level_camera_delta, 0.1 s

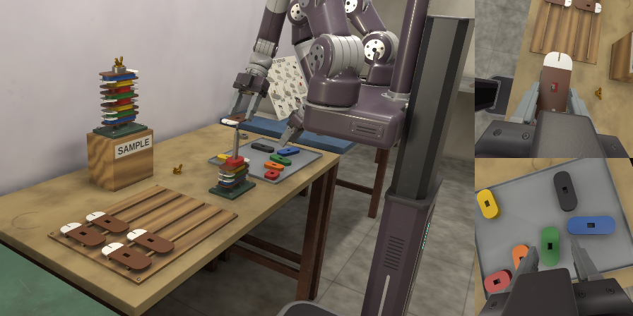R 218 479 1483, -38 87 32, 64 0 76, 57. L 32 327 1232, -29 85 -45, -84 0 54, 49. Base. Camera 1347, 2 35 94, 100 -7 0

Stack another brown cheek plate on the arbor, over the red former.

R513505516500515500500 L499501501500499499490 B500500500
